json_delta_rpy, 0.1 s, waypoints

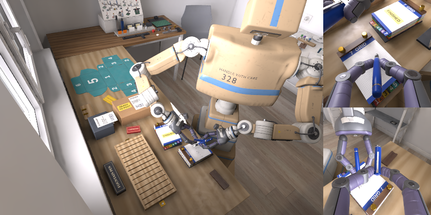R 366 -161 152, 12 86 -49, 99 -7 11, 6, tips 0 -11 145, 0 11 146. L 324 -116 79, 12 -71 -69, -99 -14 -3, 5, tips 0 11 146, 0 -11 146. Base. Camera 926 -235 914, -68 -13 -72, -25 96 7

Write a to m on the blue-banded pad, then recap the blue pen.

{"right": {"position": {"x": 0.3, "y": 0.2, "z": -0.4}, "rotation": {"roll": -0.5, "pitch": 0.1, "yaw": -0.7}, "grip": 0.00, "thumb": {"thumb_x": 0.0, "thumb_y": 26.1, "thumb_z": -15.1}, "index": {"index_x": 0.0, "index_y": -37.6, "index_z": -25.4}}, "left": {"position": {"x": -2.5, "y": 6.2, "z": -4.1}, "rotation": {"roll": 0.0, "pitch": 0.2, "yaw": 0.2}, "grip": 0.00, "thumb": {"thumb_x": 0.0, "thumb_y": -27.9, "thumb_z": -16.0}, "index": {"index_x": 0.0, "index_y": 39.1, "index_z": -27.0}}, "base": {"forward": -0.3, "left": -0.4, "turn_left": 0.0}}
